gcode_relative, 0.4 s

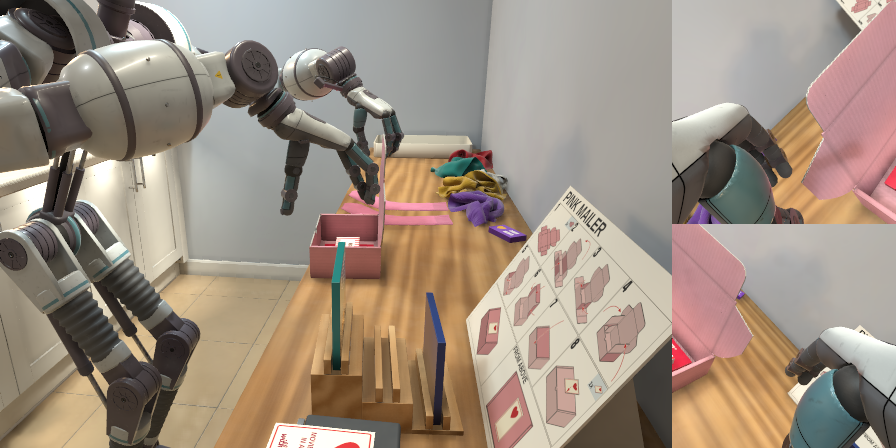R 604 -249 236, 7 4 -100, 90 42 9, 119, tips 22 -14 152, 29 130 154, 6 130 154. L 650 257 230, 6 -2 -100, -95 32 -6, 37, tips 21 -29 153, 30 -87 155, 6 -87 155. Base. Camera 752 -1094 476, -15 94 -32, 99 15 -1

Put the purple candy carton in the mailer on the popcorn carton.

T2 G91 G1 X88.3 Y4.6 Z-18.2 A1.8 B1.3 C13.1 S70.1
T2 M100 (thumb) -0.2 13.7 0.0
T2 M100 (index) 0.1 -14.2 0.1
T2 M100 (middle) 0.0 -14.3 0.1
M100 (base) 0.3 0.0 0.0
